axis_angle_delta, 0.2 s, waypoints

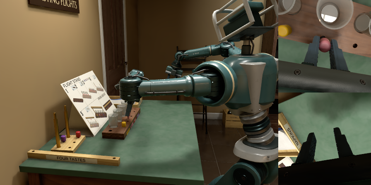R 623 -160 138, 24 18 -95, -78 -54 -30, 35. L 488 311 79, 20 16 -97, 65 -76 1, 20. Base. Camera -461 1009 488, 75 -62 -25, -64 -77 -3

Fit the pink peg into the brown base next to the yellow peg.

right position: 0.0 0.0 0.0
left position: 0.0 0.2 -0.4; gripper: 0.0
base: 0.0 0.0 0.0
